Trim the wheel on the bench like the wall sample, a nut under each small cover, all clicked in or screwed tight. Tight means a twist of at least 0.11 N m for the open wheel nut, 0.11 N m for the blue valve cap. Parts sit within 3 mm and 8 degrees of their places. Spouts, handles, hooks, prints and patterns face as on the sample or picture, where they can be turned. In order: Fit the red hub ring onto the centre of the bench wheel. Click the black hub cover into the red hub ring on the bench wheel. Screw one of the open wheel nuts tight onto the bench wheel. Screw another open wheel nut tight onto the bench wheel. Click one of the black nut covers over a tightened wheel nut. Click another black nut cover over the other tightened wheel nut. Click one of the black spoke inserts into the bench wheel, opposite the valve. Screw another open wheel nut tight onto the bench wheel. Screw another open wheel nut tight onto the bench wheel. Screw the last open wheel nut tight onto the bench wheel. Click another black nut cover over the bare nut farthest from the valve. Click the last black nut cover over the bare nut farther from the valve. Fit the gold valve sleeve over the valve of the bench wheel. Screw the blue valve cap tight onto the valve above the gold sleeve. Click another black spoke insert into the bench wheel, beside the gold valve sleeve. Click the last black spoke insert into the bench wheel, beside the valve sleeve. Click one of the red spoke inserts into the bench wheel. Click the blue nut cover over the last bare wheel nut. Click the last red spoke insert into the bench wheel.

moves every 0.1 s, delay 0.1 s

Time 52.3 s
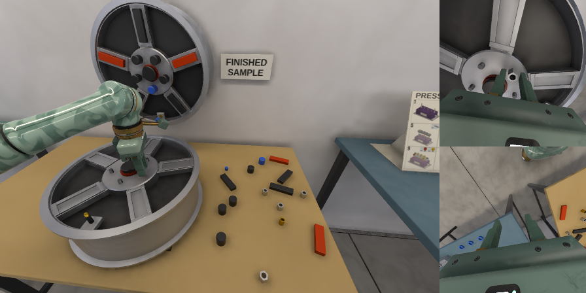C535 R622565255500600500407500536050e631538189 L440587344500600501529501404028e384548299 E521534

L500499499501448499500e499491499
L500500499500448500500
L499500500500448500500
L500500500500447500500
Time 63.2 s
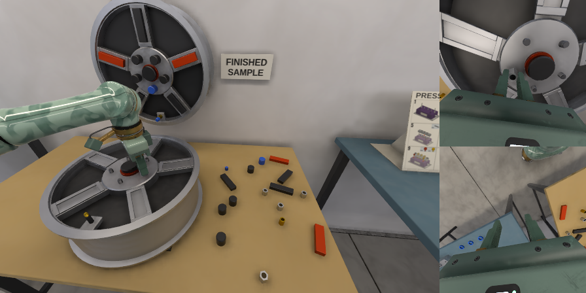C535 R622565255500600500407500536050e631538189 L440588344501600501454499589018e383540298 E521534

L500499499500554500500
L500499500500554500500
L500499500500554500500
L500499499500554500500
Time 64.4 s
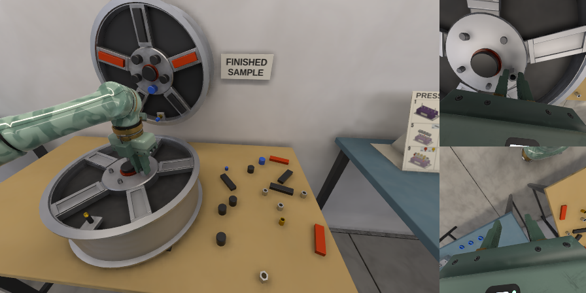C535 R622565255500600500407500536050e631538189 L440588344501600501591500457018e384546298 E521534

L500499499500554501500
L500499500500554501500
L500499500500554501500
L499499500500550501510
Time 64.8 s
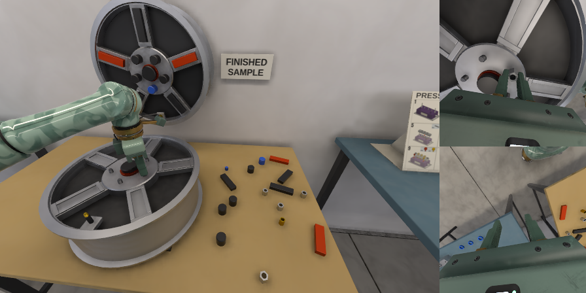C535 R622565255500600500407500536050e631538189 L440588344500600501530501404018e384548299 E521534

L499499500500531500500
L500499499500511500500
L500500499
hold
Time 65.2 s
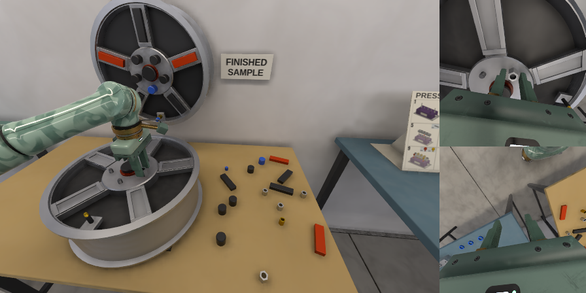C535 R622565255500600500407500536050e631538189 L440588344501600501491501400028e384549299 E521534

hold
hold
L500499500500479500500
L500499500500458500500
L500500499500451500500
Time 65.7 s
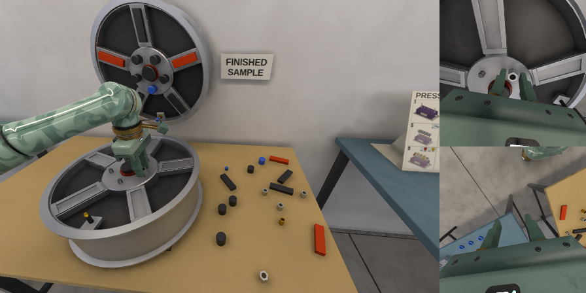C535 R622565255500600500407500536050e631538189 L440588344500600501514501401028e384548299 E521534

L500500499500450500500
L499499500500450500500
L499499500501450500500
L500500499501450500500
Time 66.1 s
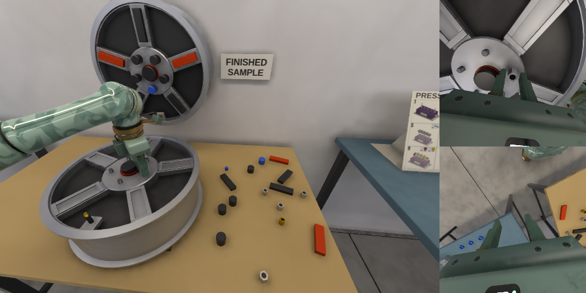C535 R622565255500600500407500536050e631538189 L440588344500600500578500438028e384546299 E521534

L500500499500451500500e499492499
L500499500500451499500
L500499500501450500500
L500500499500450500500
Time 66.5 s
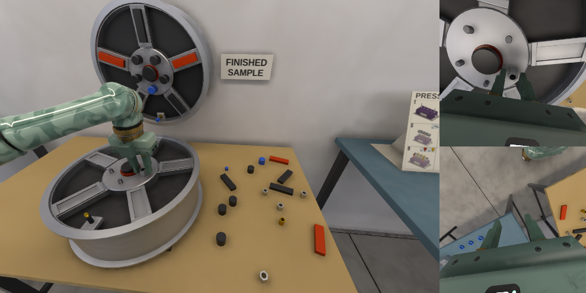C535 R622565255500600500407500536050e631538189 L440588344501600501600499509028e384544298 E521534

L500500500500451500500
L499499500500451500500
L500499499500451500500
L500499499500450500500
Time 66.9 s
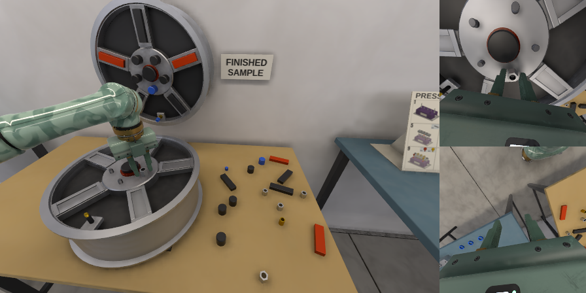C535 R622565255500600500407500536050e631538189 L440588344500600501566499575028e383543298 E521534

L500499500501450500500
L500500500501451500500
L500500499500451500500
L500500499500450499500
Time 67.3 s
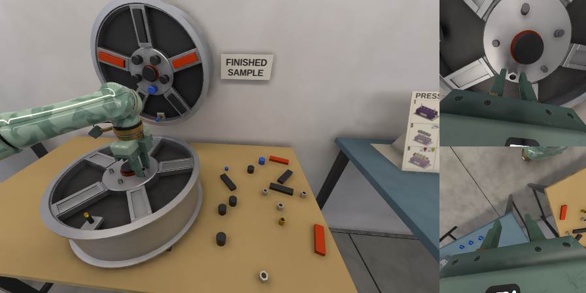C535 R622565255500600500407500536050e631538189 L440588344500600501496499600028e383541298 E521534

L500499500500450499500
L499499500500451500500
L500500500500454500500e500493500
L500499500500472500500
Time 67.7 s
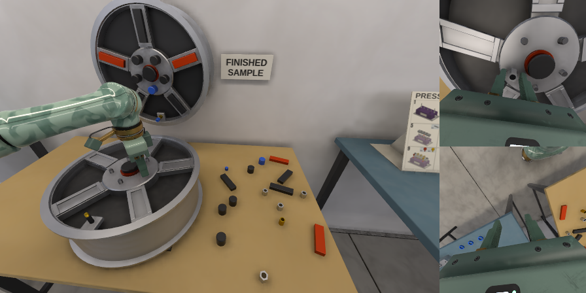C535 R622565255500600500407500536050e631538189 L440588344500600501428500570028e383539298 E521534

L500499499500491500500
hold
L500500500500500500472
hold
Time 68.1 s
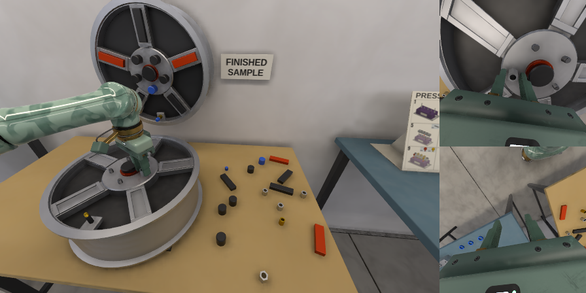C535 R622565255500600500407500536050e631538189 L440588344500600501418500557026e383539298 E521534

hold
hold
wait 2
L500499499500521500500
L500499499500543500500
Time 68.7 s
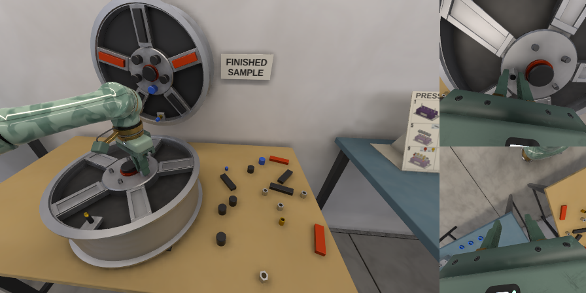C535 R622565255500600500407500536050e631538189 L440588344500600501420500561018e383539298 E521534

L500499499500550500500
L500499499500550500500
L500499499500550500500
L500499500500550500500
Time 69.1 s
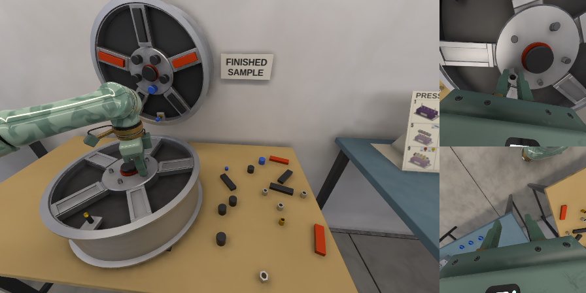C535 R622565255500600500407500536050e631538189 L440588344500600501484499599018e383541298 E521534

L500499500500550500500
L500499500500550500500
L500499499500550501500
L500499499500550501500
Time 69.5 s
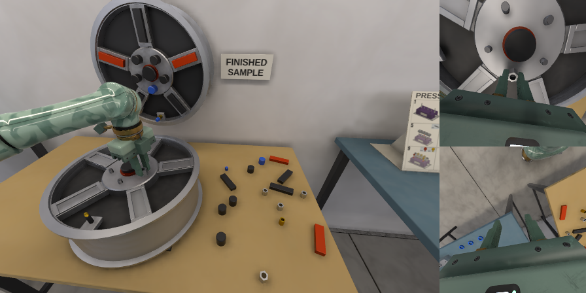C535 R622565255500600500407500536050e631538189 L440588344501600501557499582018e383543298 E521534

L500499499500550500500
L500499500500550500500e500501500
L500499500500550500500
L500499500500550500500
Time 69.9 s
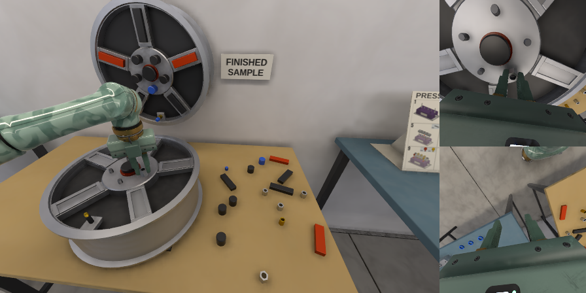C535 R622565255500600500407500536050e631538189 L440588344500600501598499520018e383544298 E521534

L500499499499550501500
L500499499500548500500
L500499500500537500500
L500499500500526500500
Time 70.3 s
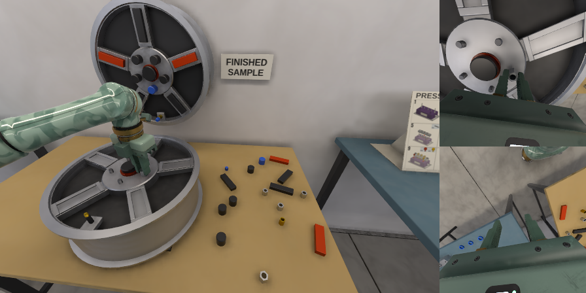C535 R622565255500600500407500536050e631538189 L440588344500600501586500449018e384546298 E521534

L500499500500522500500
L500499500500521500500
L500499500500521500500
L500499500500520500500
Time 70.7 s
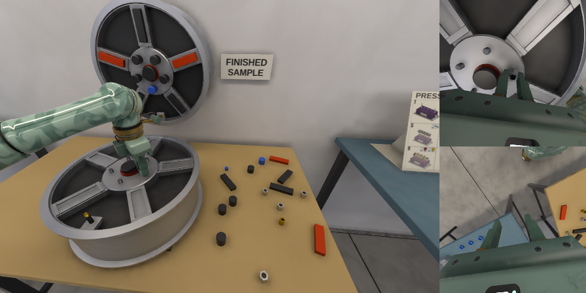C535 R622565255500600500407500536050e631538189 L440588344500600501565500424018e384547299 E521534

L500499500500515500500
L500499500500510500500
L500500500500498500500
hold
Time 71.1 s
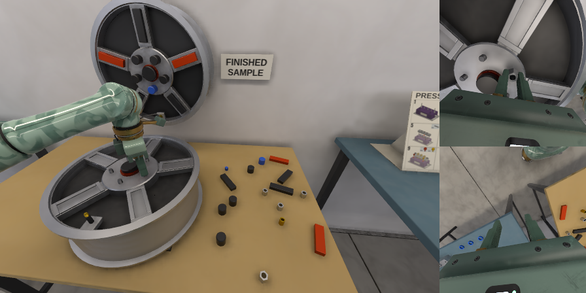C535 R622565255500600500407500536050e631538189 L440588344501600500551500414018e384547299 E521534

hold
hold
hold
L499500499500499500510
L499500499500500500509
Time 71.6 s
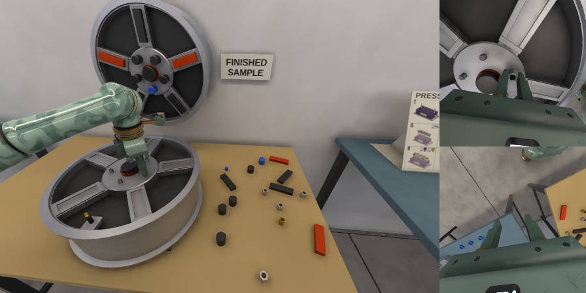C535 R622565255500600500407500536050e631538189 L440588344500600500554500416020e384547299 E521534

L500499500500500500500
hold
L500497499
L500489499
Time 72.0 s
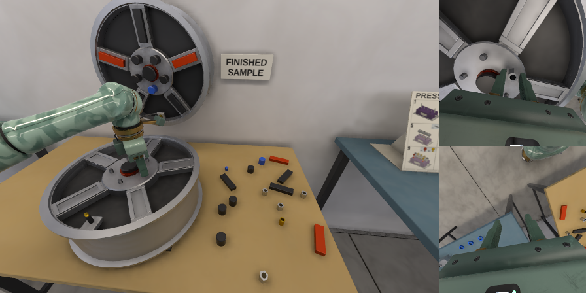C535 R622565255500600500407500536050e631538189 L440588344500600500554500416027e384547299 E521534

L504482497500498500500
L516482490500491500500
L527486483500485500500
L532492479500482500500
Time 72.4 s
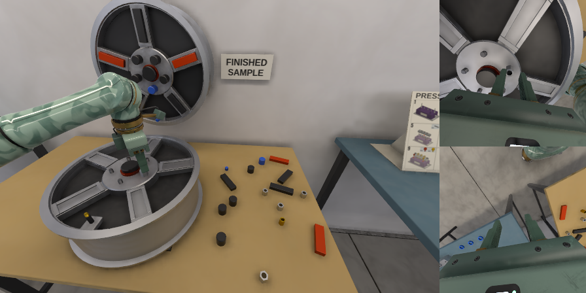C535 R622565255500600500407500536050e631538189 L445581341500600500562500421027e387544302 E521534

L534496478500482500503
L534498478500482500500
L534501478500482500500
L534503478500482499500
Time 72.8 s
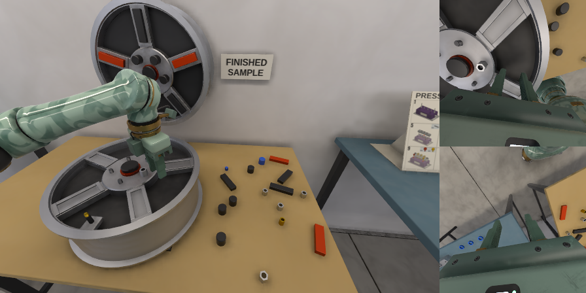C535 R622565255500600500407500536050e631538189 L460580332500600501581501441030e394542308 E521534

L534505478500482499500
L533507479500482500500
L533509479500482500500
L532512479500482499500
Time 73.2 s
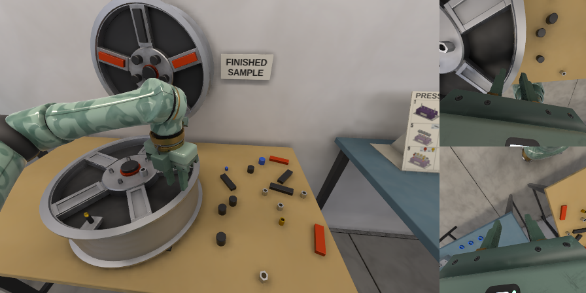C535 R622565255500600500407500536050e631538189 L475583322500600501594501466030e405540315 E521534

L531514479500482499503
L531516480500482499500
L531517481500482500500
L530518481500482500500
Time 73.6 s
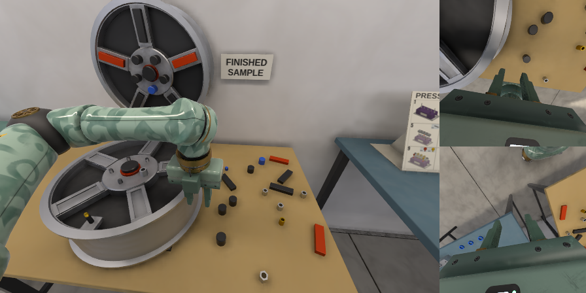C535 R622565255500600500407500536050e631538189 L489590313500600501600500493033e419540320 E521534

L529519481500482499500
L529519480500482499500
L530518480500482499503
L530518481500482499500
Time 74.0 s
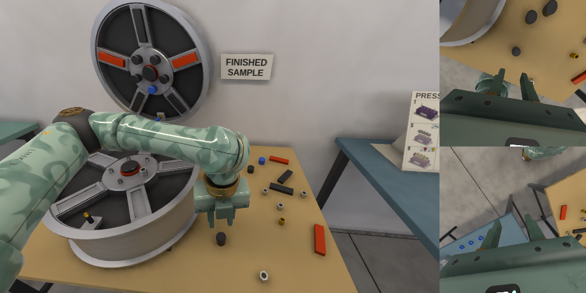C535 R622565255500600500407500536050e631538189 L502598305500600501598500521033e434542323 E521534

L530519481500482500500
L529519481500482500500
L529520481500482499500
L527521482500483499500
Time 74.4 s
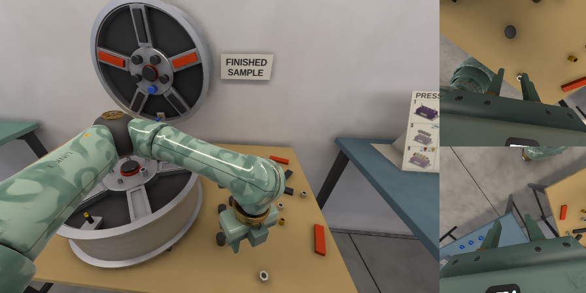C535 R622565255500600500407500536050e631538189 L516607297499600501588500547036e451545323 E521534

L524521484500485499500
L518520488500488499500
L511518493500492499500
L505513497
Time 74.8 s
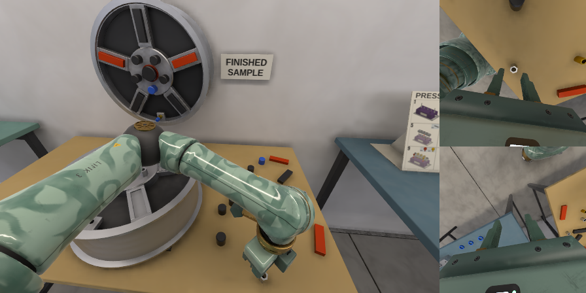C535 R622565255500600500407500536050e631538189 L525617291500600500577500564036e461550321 E521534

L501508499
L500504500
hold
hold
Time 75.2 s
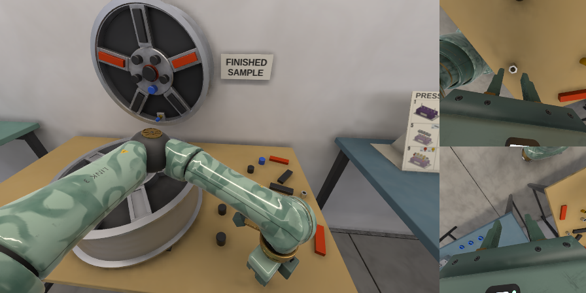C535 R622565255500600500407500536050e631538189 L526620290500600500576500565036e462552320 E521534

hold
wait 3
L499507499
L499514500
L500516500
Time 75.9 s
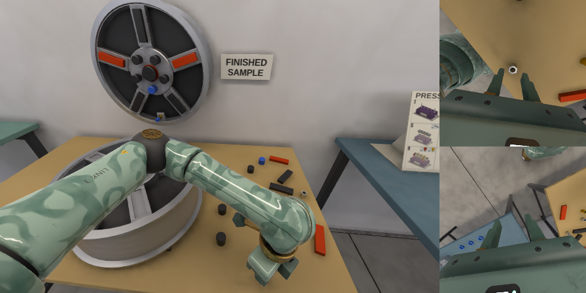C535 R622565255500600500407500536050e631538189 L526622290500600500576500565036e461554320 E521534

L500514500
L500510500
L499506499
L499503500501500501500
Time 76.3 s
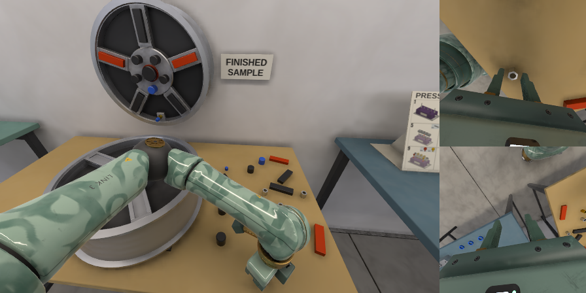C535 R622565255500600500407500536050e631538189 L526628290500600500576500565036e461558319 E521534

hold
L500499500500500500500
L500499499500500499464
hold
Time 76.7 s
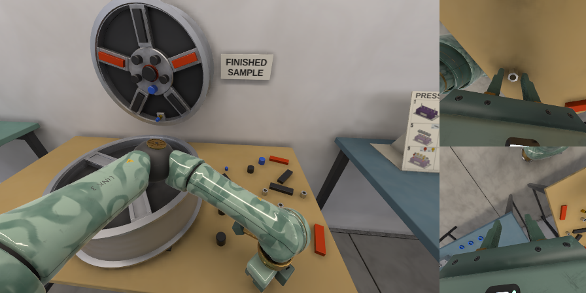C535 R622565255500600500407500536050e631538189 L526628290499600501576500565034e462558319 E521534

hold
hold
hold
hold
L500490500
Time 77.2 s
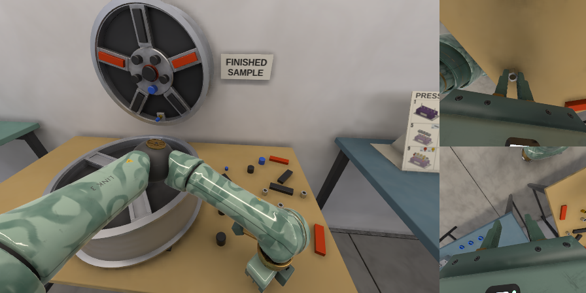C535 R622565255500600500407500536050e631538189 L526628290500600501576499565018e462558319 E521534

L499480501500499500500
L496474503500493500500
L491471506500487500500
L486472510500484501500
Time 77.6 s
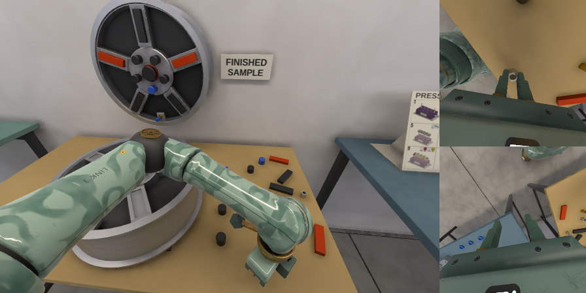C535 R622565255500600500407500536050e631538189 L524618292500600501569499573018e459549321 E521534

L483475513499482501500
L481478515499482500500
L479479516500482500500
L478481517500481500500
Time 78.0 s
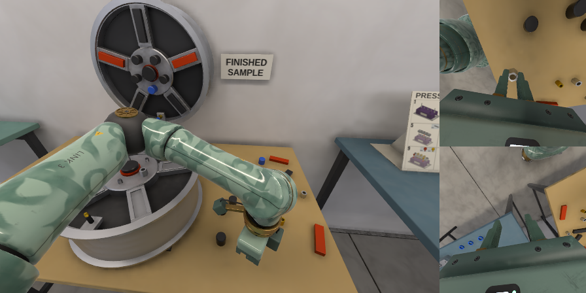C535 R622565255500600500407500536050e631538189 L516607298500600501546500589018e449539323 E521534

L478482516500482501500
L478482517500482501500
L478482517500482500500
L478482517500482500500e472489497
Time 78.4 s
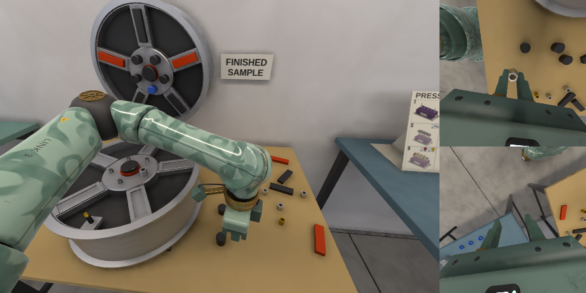C535 R622565255500600500407500536050e631538189 L506600306500600500519500598018e436532323 E521534

L477482517500482501500
L478482517500482501500
L478482517500481500500
L478482517500481500500
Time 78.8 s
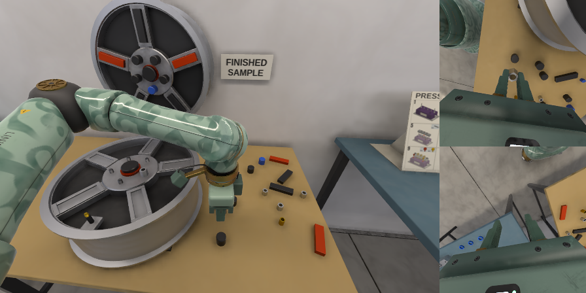C535 R622565255500600500407500536050e631538189 L496592314500600500490500600018e424527320 E521534

L478482517500482500500
L478483517500482501500
L477484517500482501500
L477485518500482500500
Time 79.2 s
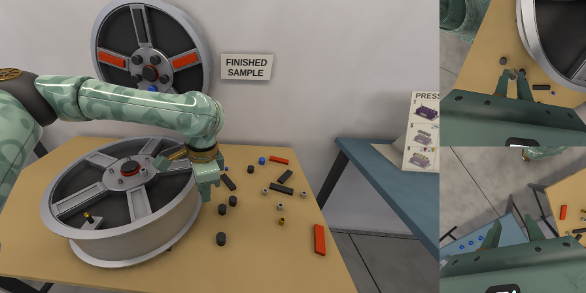C535 R622565255500600500407500536050e631538189 L486584321500600500463500593018e414522316 E521534

L476486519500482500500
L475488519501482501500
L475490519501482501500
L475491519500482500500
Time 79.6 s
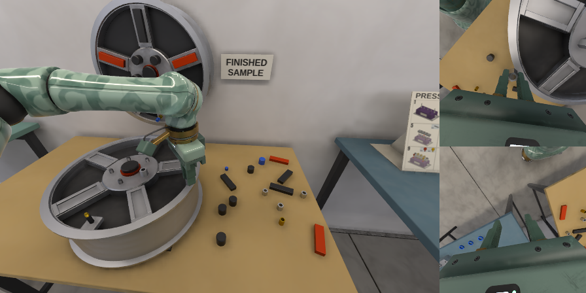C535 R622565255500600500407500536050e631538189 L475579330500600500438500579018e405521311 E521534

L474493519500481500500
L474495520500481500500
L474497520500482500500
L474498520501482501500
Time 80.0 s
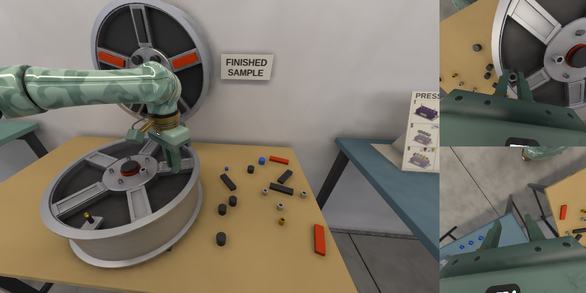C535 R622565255500600500407500536050e631538189 L464577339501600499419501558018e398521307 E521534

L474499520501482501500
L474500520500482500500
L474500520500482500500
L474500520501482501500
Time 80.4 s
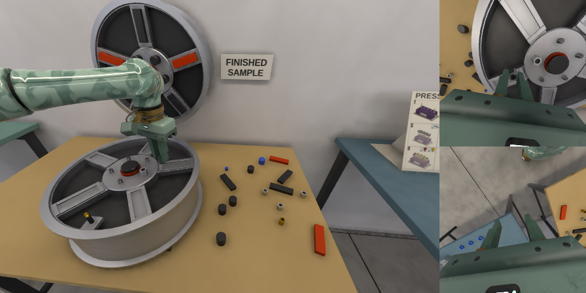C535 R622565255500600500407500536050e631538189 L452577348501600500406501533018e394523304 E521534

L474500519501482501500
L474502519500482500500
L475504519500482500500
L478508517501485500500
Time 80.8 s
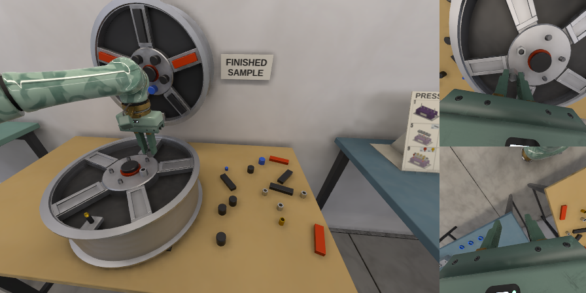C535 R622565255500600500407500536050e631538189 L441578357501600500400501505018e391525303 E521534

L483511513501490501500
L490511507500495501500
L497509502500498500500
hold
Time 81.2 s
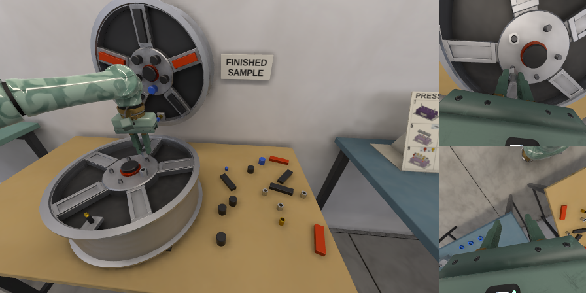C535 R622565255500600500407500536050e631538189 L436583360500600500400500495018e391527303 E521534

hold
hold
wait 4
L500501500
L500503500501500500500
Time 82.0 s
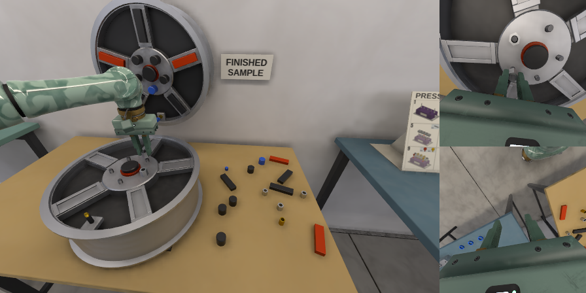C535 R622565255500600500407500536050e631538189 L436583360500600500400500495018e391527303 E521534

L499505500
L499505500
L500504500
L500503500
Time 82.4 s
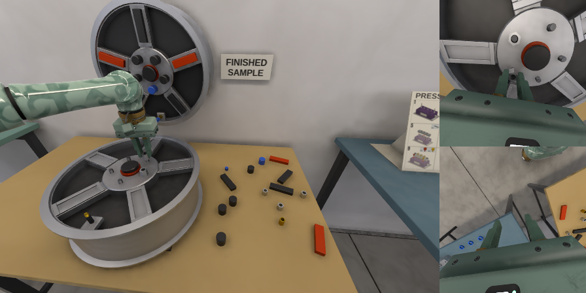C535 R622565255500600500407500536050e631538189 L436585361500600501400500495018e391528303 E521534

L500504499
L500504499
L500503500
L500502500
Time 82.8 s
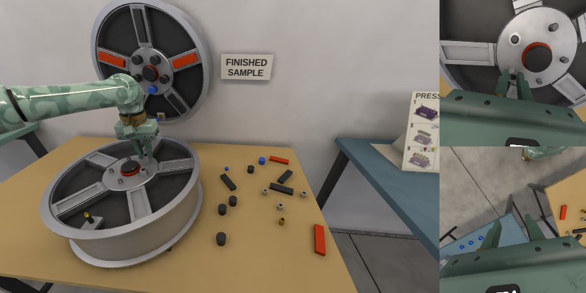C535 R622565255500600500407500536050e631538189 L436587361500600501400500495018e391529303 E521534

hold
hold
L499502500500522500500
L499502500500545500500
L499502500500553500500e499505501
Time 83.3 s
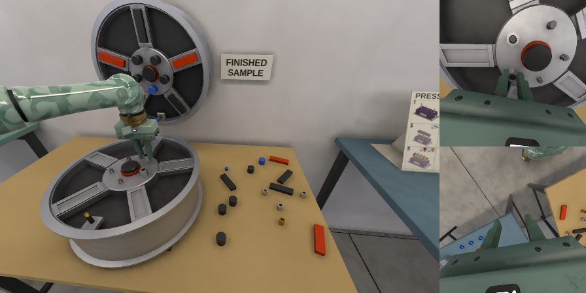C535 R622565255500600500407500536050e631538189 L436587361500600501402500518018e390530303 E521534

L500502500500553500500
L500501500500553500500
L499501500500553500500
L499501500500553500500
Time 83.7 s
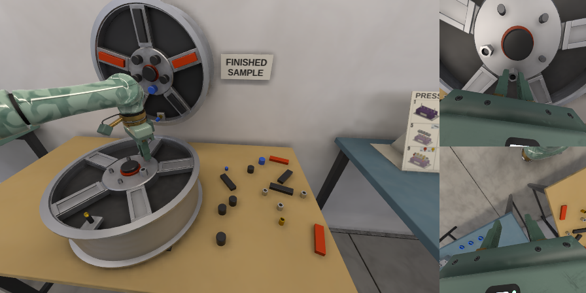C535 R622565255500600500407500536050e631538189 L436586360501600501445500584018e390533303 E521534

L499501500500553500500
L499501500500553500500e500504501
L499501500500553501500
L499501500500554501500
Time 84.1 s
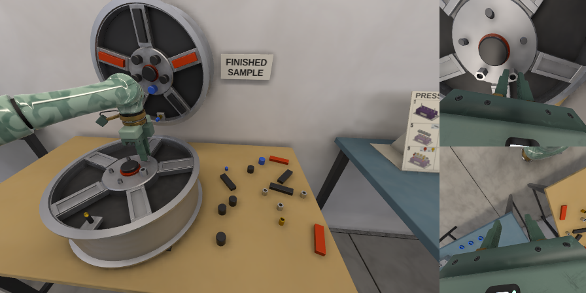C535 R622564255500600500407500536050e631538189 L436586360501600501522499598018e390535304 E521534

L499501500500554500500
L499500500500553500500
L499500500500553500500
L499500500501553500500e499503499
